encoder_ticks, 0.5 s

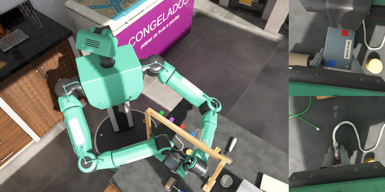R joints 69 0 -79 87 -107 93 -127, 493 161 830, -7 12 -99, -51 85 14, 17. L joints 61 37 -62 86 -84 105 -102, 564 195 826, -43 -26 -86, -51 86 0, 60. Torso joints 560. Base. Camera 939 -44 2047, -58 15 -80, 32 94 -6
2838,2044,1152,3042,832,3107,606,17,2742,2472,1345,3027,1097,3241,890,60,560,0,0,2048

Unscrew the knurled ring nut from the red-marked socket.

2781,2093,1215,3053,892,3029,538,32,2741,2474,1344,3031,1090,3236,894,50,560,0,0,2048
